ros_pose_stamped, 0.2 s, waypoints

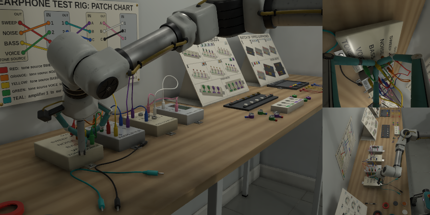R 717 37 27, 46 -38 -80, 61 -52 60, 6, tips 0 -10 164, 9 4 165, -8 4 166. Base. Camera 66 516 318, 62 -75 -25, -77 -64 0
pose: {position: {x: 0.7174, y: 0.0368, z: 0.0270}, orientation: {x: 0.863, y: 0.396, z: 0.135, w: 0.285}}
gripper: {position: 0.0062}
thumb: {thumb_x: 0.0000, thumb_y: -0.0100, thumb_z: 0.1639}
index: {index_x: 0.0090, index_y: 0.0040, index_z: 0.1653}
middle: {middle_x: -0.0079, middle_y: 0.0038, middle_z: 0.1659}
base: {forward: 0.0000, left: 0.0000, turn_left: 0.000}

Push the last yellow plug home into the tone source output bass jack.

pose: {position: {x: 0.7177, y: 0.0367, z: 0.0244}, orientation: {x: 0.862, y: 0.396, z: 0.134, w: 0.286}}
gripper: {position: 0.0000}
thumb: {thumb_x: 0.0000, thumb_y: -0.0075, thumb_z: 0.1634}
index: {index_x: 0.0025, index_y: 0.0010, index_z: 0.1623}
middle: {middle_x: -0.0009, middle_y: 0.0008, middle_z: 0.1619}
base: {forward: 0.0000, left: 0.0002, turn_left: 0.000}
